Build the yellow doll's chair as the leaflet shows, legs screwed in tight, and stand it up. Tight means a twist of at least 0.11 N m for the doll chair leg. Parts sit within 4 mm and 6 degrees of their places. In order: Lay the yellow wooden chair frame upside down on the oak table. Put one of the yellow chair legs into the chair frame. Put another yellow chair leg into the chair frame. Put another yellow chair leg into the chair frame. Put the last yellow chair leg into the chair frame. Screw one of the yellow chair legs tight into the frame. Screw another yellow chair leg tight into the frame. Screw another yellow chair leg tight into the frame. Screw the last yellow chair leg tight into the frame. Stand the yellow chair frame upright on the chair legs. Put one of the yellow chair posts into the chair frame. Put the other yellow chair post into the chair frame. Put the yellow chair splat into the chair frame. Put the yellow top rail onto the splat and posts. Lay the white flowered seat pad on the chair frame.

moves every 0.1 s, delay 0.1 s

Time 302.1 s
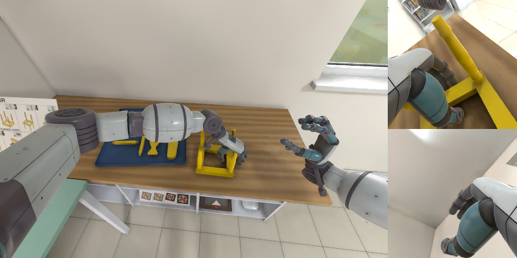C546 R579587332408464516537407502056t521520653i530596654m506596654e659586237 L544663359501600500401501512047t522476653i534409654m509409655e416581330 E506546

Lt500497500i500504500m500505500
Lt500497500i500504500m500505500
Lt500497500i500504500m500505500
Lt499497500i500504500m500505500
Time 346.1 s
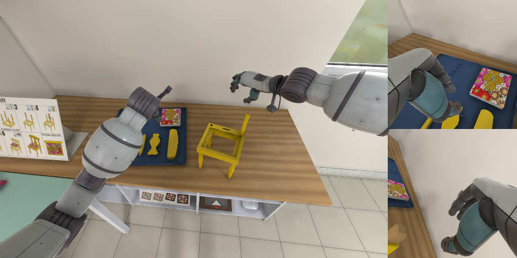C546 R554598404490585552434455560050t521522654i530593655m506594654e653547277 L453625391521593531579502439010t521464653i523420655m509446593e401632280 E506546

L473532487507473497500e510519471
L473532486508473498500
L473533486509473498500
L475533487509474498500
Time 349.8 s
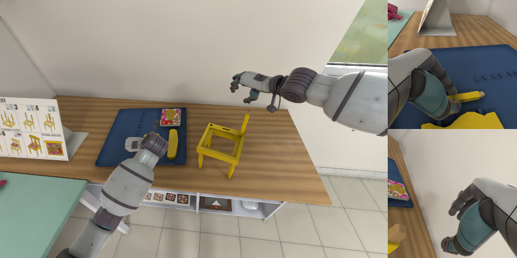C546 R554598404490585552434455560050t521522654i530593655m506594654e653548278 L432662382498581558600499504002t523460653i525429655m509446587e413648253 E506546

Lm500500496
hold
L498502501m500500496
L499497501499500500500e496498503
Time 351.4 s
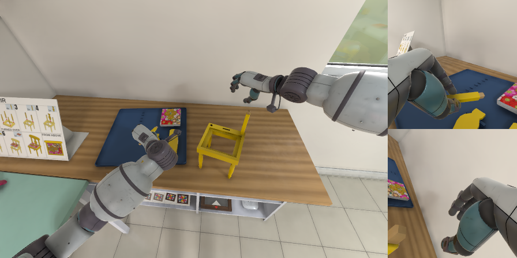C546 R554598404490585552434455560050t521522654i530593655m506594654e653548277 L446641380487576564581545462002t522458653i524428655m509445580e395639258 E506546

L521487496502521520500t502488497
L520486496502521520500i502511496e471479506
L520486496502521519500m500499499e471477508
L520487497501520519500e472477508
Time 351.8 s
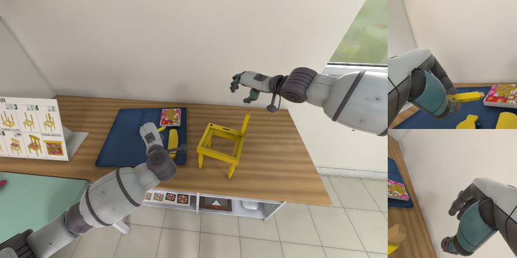C546 R554598404490585552434455560050t521522654i530593655m506594654e653548277 L455635378485570570550566444001t522458653i524428655m509445579e384632260 E506546

L520487497501520519500e474476508
L520486497502521519500e474474508
L520486497502521519500e474473509
L519487497501521519500
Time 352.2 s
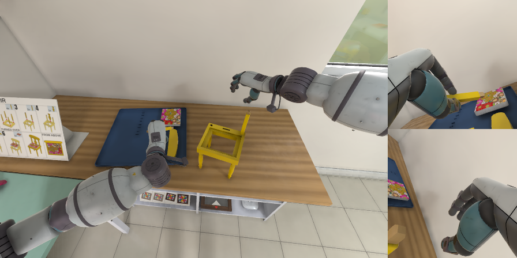C546 R554598404490585552434455560050t521522654i530593655m506594654e653548277 L464630377486564575512577437002t522458653i524428655m509444578e374623264 E506546

L520486498501521519500
L523485499502521519500
L526485500503522519500
L528485501502522518500e486471519
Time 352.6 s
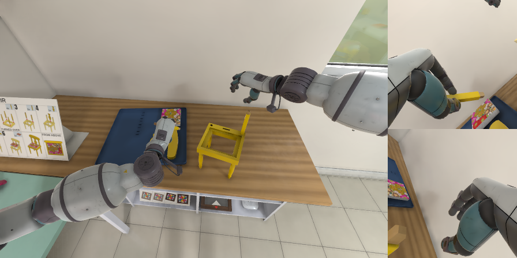C546 R554598404490585552434455560050t521522654i530593655m506594654e653548277 L473624376491559580471576441002t522458653i524428655m509444578e366612268 E506546

L529484502502522518500e488469522
L529483502502522518500e490468523
L529484502502523517500e492467524
L529484502502523517500e494465527
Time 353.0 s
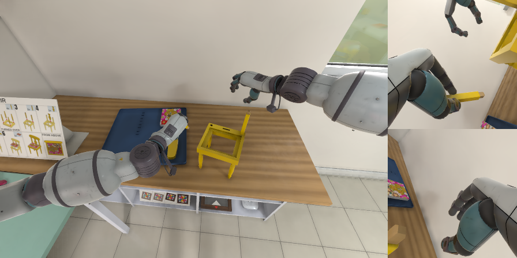C546 R554598404490585552434455560050t521522654i530593655m506594654e653548277 L486617377500554584436565458002t522458653i524428655m509444578e361601277 E506546

L529484503502522518500e497461531
L529483504502522518500e500459533
R500500500 L528483503501522518500e503461531
L527485502501521517500e506463531
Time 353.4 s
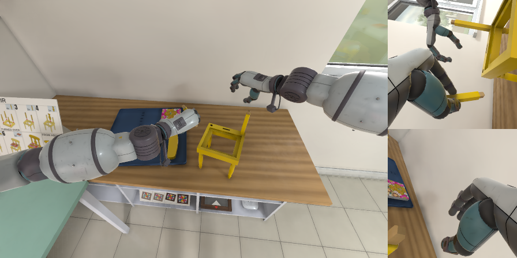C546 R554598404490585552434455560050t521522654i530593655m506594654e653547277 L498611378512552584412545484002t522458653i524428655m509444578e361586289 E506546

L526484503501520516500e509459532
L525485503501519516500e511454533
L524484503501518515500e514450534
L524487502500517515500e517446534
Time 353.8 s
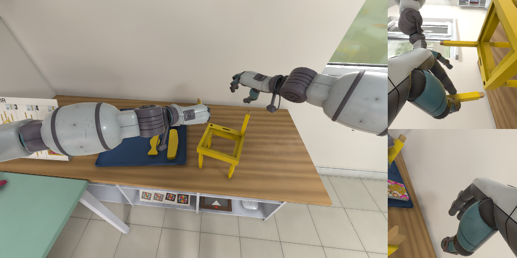C546 R554598404490585552434455560050t521522654i530593655m506594654e653548277 L509605379522553582403523511002t522458653i524428655m509444578e364571302 E506546

L524489502500517515500e521443533
L523489503501516514500e524444530
L516501502500512510500e519466521
L509511501499507506500e513486512
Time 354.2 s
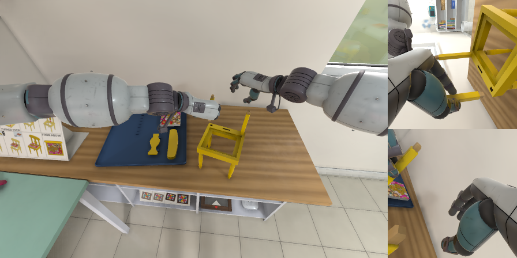C546 R554599404490585552434455560050t521522654i530593655m506594654e653548277 L519601380529556578406503533002t522458653i524428655m509444578e371550315 E506546

L504514500
L501508500t502492498i501507498
L500506499t502493498i500506498
Lt502495499i500504499m500501501
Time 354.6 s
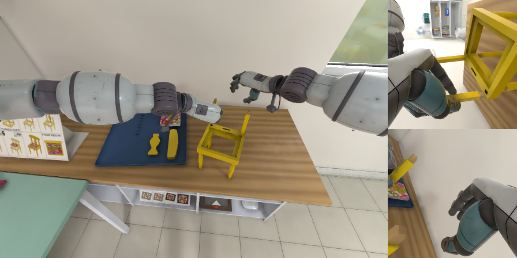C546 R554598404490585552434455560050t521522654i530593655m506594654e653548277 L520606379530558576407500537002t523458653i524428655m509444578e375548318 E506546

Lm500501502
Li501505499
L500501500m500500502
L499502500499501499500
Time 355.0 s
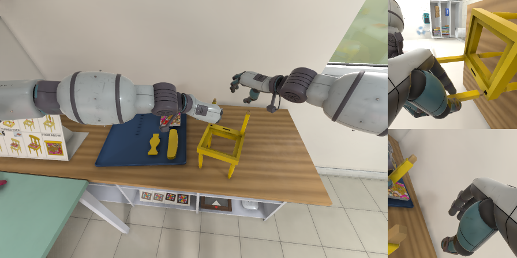C546 R554598404490585552434455560050t521522654i530593655m506594654e653548277 L520606379530558576407500537002t523458654i524427655m509445580e375548318 E506546

L498503501499502498500
L498502501
L499503500
hold
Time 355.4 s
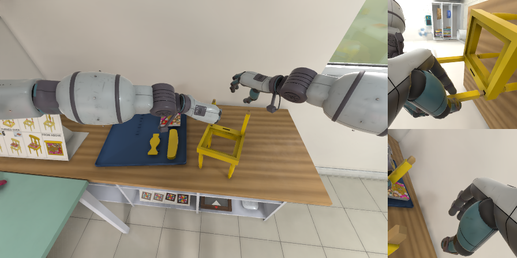C546 R554598404490585552434455560050t521522654i530593655m506594654e653548277 L520607380532558575408502538002t524458654i524427655m509445581e375547317 E506546

L500502500
L500502500
L500503500
L500502500
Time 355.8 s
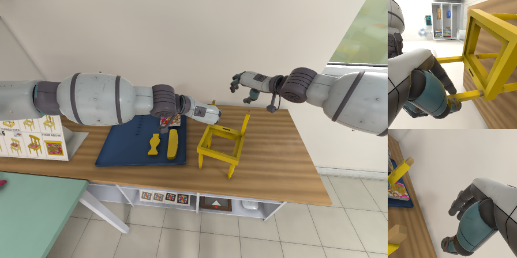C546 R554598404490585552434455560050t521522654i530593655m506594654e653548277 L520608380532558575408502538002t524458654i524427655m509445581e374548317 E506546

L500502500
hold
hold
hold
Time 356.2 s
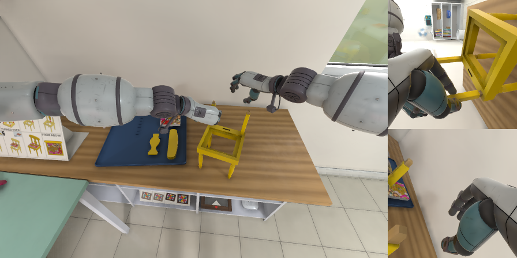C546 R554598404490585552434455560050t521522654i530593655m506594654e653548277 L520609380532558575408502538002t524458654i524427655m509445581e375549317 E506546

L500501500500501499500
L499503500t500495498
L499504500500501499500
L500504500
L500503500
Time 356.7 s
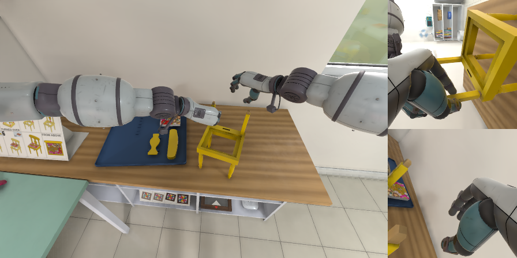C546 R554598404490585552434455560050t521522654i530593655m506594654e653548277 L520610380534557574408503539002t523458653i524427655m509445581e374549317 E506546

L500503500t500496500i501504499
Lt500499500i500502500
Lt500501500i500499500
hold
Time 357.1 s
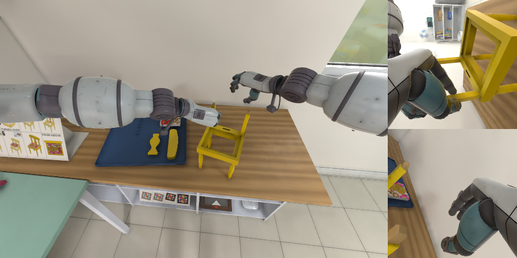C546 R554598404490585552434455560050t521522654i530593655m506594654e653548277 L520611380534557574408504540003t523459654i524427655m509445581e374549317 E506546

Li500499500
Lt500501500i500499500
Lt500503500i499497500
Lt500506500i499493500m500500503
Lt499505500m500501506
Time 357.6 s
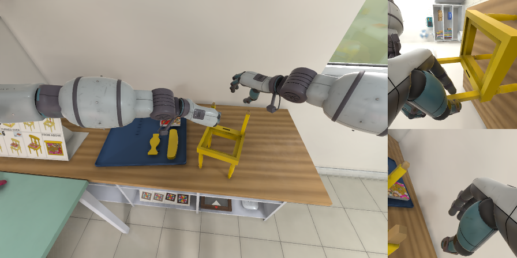C546 R554598404490585552434455560050t521522654i530593655m506594654e653548277 L520611380534557574408504540006t523461653i524425655m509445581e374549317 E506546

Lt499503500m500499505
Lm500498504
Lt499500500i500500499m500500503
Lm500500503
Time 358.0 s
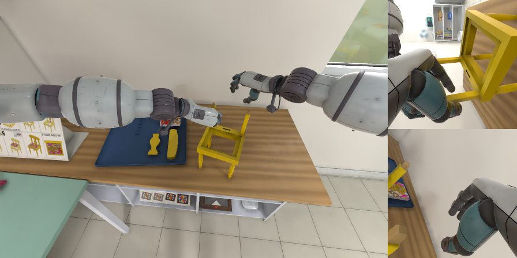C546 R554598404490585552434455560050t521522654i530593655m506594654e653548277 L520611380534557574408504540014t522466653i523418655m509444587e374549317 E506546

hold
Lm499500502
hold
Lm500501502
hold
R503502502501499502500 L498498497
R507505505503497506500 L496495493501500501500m500501501
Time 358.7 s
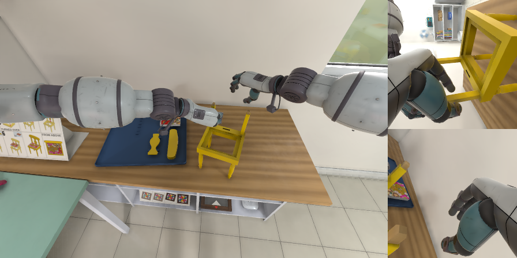C546 R554598404490585552434455560050t521522654i530593655m506594654e653548277 L520611380534557574408504540013t522466653i523419654m509445592e374549317 E506546

R513510507506496511500 L493491487
R518514509510495515500 L489489483500499501500t500502500i499497500m500500501
R522517510512494518500 L481495486498498500500t500506500i499494500
R522516511512493519500 L473503493496496500500t500509500i499491500
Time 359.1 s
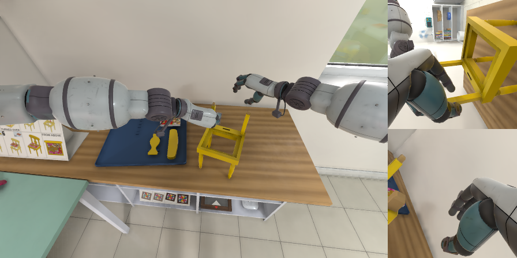C546 R558602407476578558438442552050t521522654i530593655m506594654e654551274 L517608375533557575408502539013t522466653i523418654m509446593e370549314 E506546

R515512512509492515500 L465515502495494500500t500511500i499490500
R506508511505489509500 L459524508494493501500t500511500i499489500
R494499510499486500500e484475528 L456528511493492501500t500511500i499489500
R485494509494483493500e479460534 L455527511493492501500t500508500
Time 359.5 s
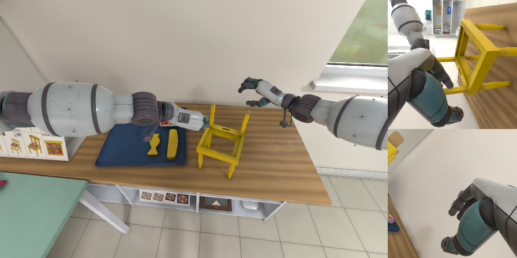C546 R564606412453563562446424536050t521522654i530593655m506594654e652551278 L503613374527562573405504532031t521477653i522406655m509445593e362549306 E506546

R480490508491481489500 L456527511493492501500
R480491507490481488500 L456529510493492501500
R480488508491482488500 L456527512493492500500
R481491508491483488500e462469534 L456527511493492501500e491490489
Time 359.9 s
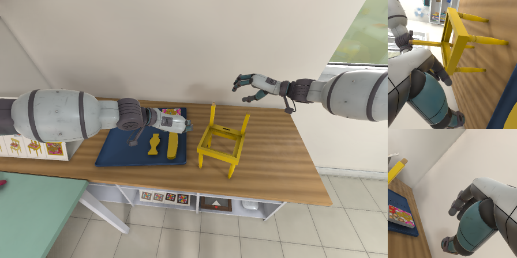C546 R556603414448574543429434527050t521522654i530593655m506594654e641533293 L484625378518570569402506520042t521485653i521399654m509445593e355548298 E506546

R486493506493487491500e471484525 L456527512493492501500e493488492
R491496504495492494500e481492516 L457527511493492501500e496488495
R496499501497496497500e490496508 L457528510493492501500e497487498
Re496498503 L459526511494492501500e499488499
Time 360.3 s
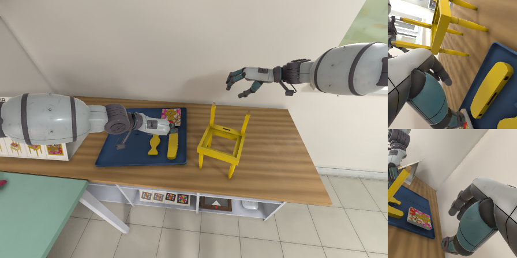C546 R551601415451583525417446518050t521522654i530593655m506594654e629525303 L465637383510577564401507508042t521485653i521399654m509445593e352543295 E506546

L465529509495494501500e500500499
L474529507496495501500e500510499
L484525504497497501500e500516499
L493516503e500513499
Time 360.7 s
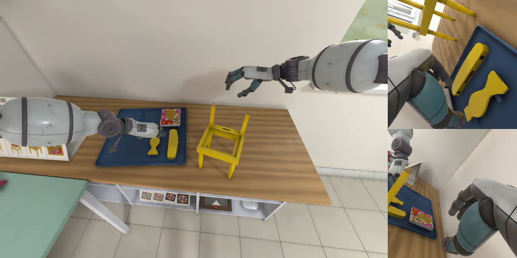C546 R550601415452584524417447517050t521522654i530593655m506594654e628525305 L450650386504581558400506498043t521485653i521399654m509445593e352543295 E506546

L498507501e500507499
hold
hold
hold
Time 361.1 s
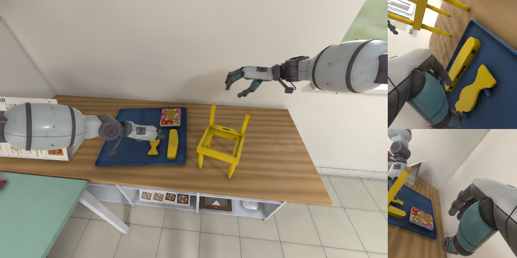C546 R550601415452584524417447517050t521522654i530593655m506594654e628525304 L448653387503581558400506497043t521485653i521399654m509445593e352546294 E506546

L500503500
L500506500e499508498
L500510500500499500500e499514497
L499513499e500513498
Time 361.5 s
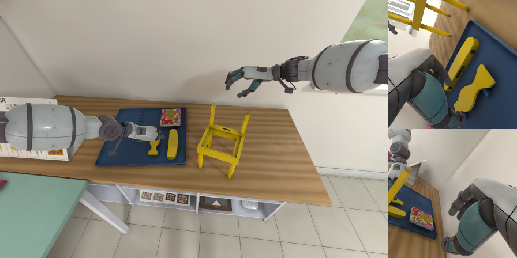C546 R550601415452584524417447517050t521522654i530593655m506594654e628525304 L448655387503582558400506497043t521485653i521399654m509445593e352547294 E506546

L500514499e501512499
L500514499500499499500e501513499
L500511500e501511499
L500507500501499500500e500507498
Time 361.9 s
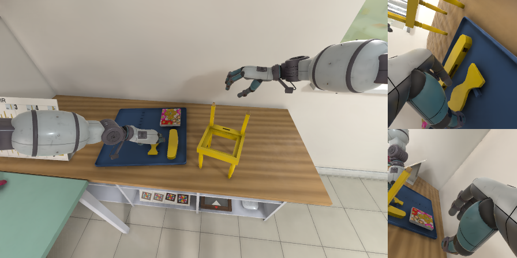C546 R550600415452584524417447517050t521522654i530593655m506594654e628525304 L448660386502582558400506495043t521485653i521399654m509445593e352553293 E506546

Le500504499
Le500502500
Le500501500
Lt501496500i500502500
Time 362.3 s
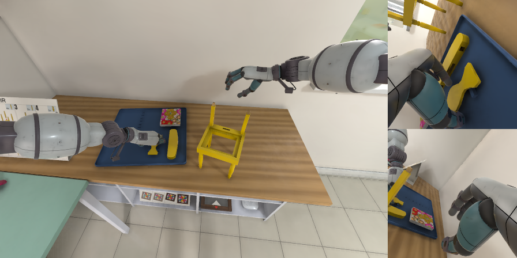C546 R550601415452584524417447517050t521522654i530593655m506594654e628525304 L448662386502581558400506495043t520485653i521399654m509445593e352555293 E506546

Lt501492500i500505500
Lt501493500i500505500
Li500505500
Lt501496500i500505500
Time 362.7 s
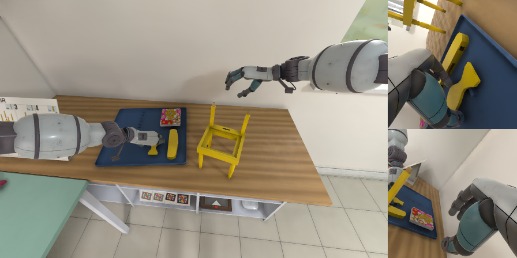C546 R550600415452584524417447517050t521522654i530593655m506594654e628525304 L448662386502581558400506495036t520481653i521403655m509445593e352555293 E506546

Li500505500
Lt502496500i501505500
L500501500t502500500i500501500
Lt502494499i501505499m500500499
Lt502487498i501512498m500501496
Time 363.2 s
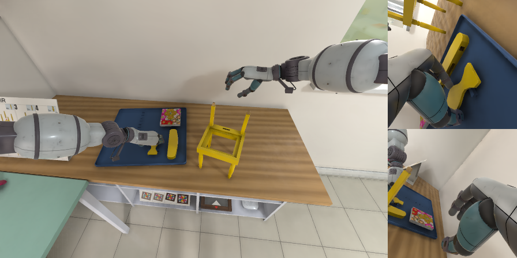C546 R550600415452584524417447517050t521522654i530593655m506594654e628525304 L448662386502581558400506495032t520479653i522408655m509445593e352555293 E506546

Lt502481497i502517497
Lt503482497m500500496
Lt503481497i502516497m500500496
Lm500500496
Lm500500496
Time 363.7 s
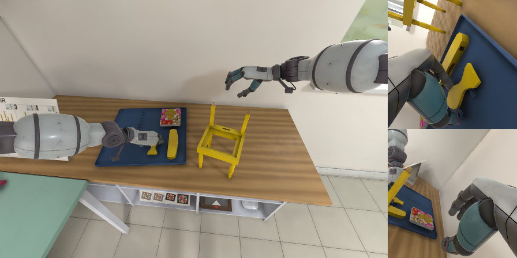C546 R550600415452584524417447517050t521522654i530593655m506594654e628525304 L448662386502581558400506495029t520478653i522410654m509446588e352555293 E506546

L500500500m500500496
L500496500e499499499
L500490500500501501500i502517497m500500496e497496497
L500480500500501502500e496491496
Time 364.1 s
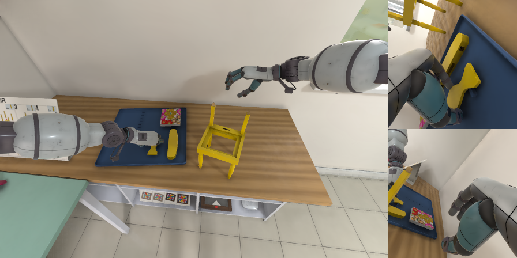C546 R550600415452584524417447517050t521522654i530593655m506594654e628525304 L448661386502581558400506495029t521477653i522410654m509446583e352554293 E506546

L501472499501502503500e495485496
L501472496502506507500m500499498e496481498
L500477493503511511500e497482499
L500480492504515516500
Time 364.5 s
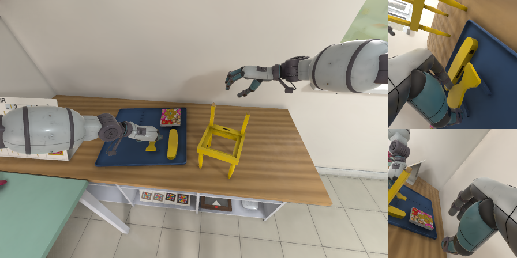C546 R550601415452584524417447517050t521522654i530593655m506594654e628525304 L448652385500580560400501499029t521477653i522410655m509446580e350549291 E506546

L500483490505518519500
L500485489505519521500
L500485489505519521500
L500485489506519521500
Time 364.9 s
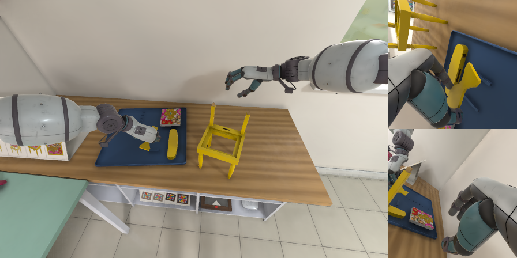C546 R550601415452584524417447517050t521522654i530593655m506594654e628525304 L447644382495575566406475522030t521477653i522410655m509445579e349542292 E506546

L499485488505519521500e506483508
L499485488505519522500e506481509
L500484489506519522500
L500486489506518521500
